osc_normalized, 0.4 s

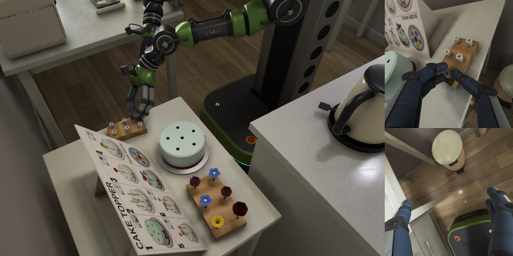R 512 -112 27, 36 13 -92, -36 -89 -27, 126, tips 0 -75 146, 12 74 147, -12 74 147. L 643 99 44, 57 58 -59, 36 -82 -45, 6, tips 0 12 145, 12 -11 146, -12 -12 147. Base. Camera 830 725 730, -34 -55 -77, -85 53 0

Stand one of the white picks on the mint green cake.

[0.000, 0.000, 0.000, 0.000, 0.000, 0.000, -1.00, 0.000, 0.000, 0.000, 0.000, 0.000, 0.000, 0.000, 0.000, 0.000, 0.004, -0.001, 0.007, 0.000, 0.000, 0.000, 1.00, 0.000, -0.045, -0.018, 0.000, 0.031, -0.007, 0.000, 0.044, -0.012, 0.000, 0.000, 0.000]
